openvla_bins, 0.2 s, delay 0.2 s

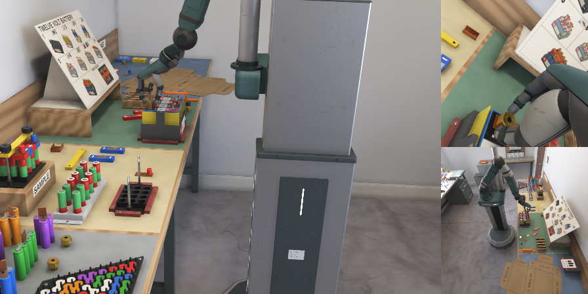R -229 -151 1633, -3 92 38, -97 -12 21, 14, tips 17 27 124, 15 65 125, 6 45 70. Base. Camera 1431, 4 -93 -37

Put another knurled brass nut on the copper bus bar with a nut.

128 126 128 128 128 128 41 128 126 128 128 130 128 128 128 129 128 128 128
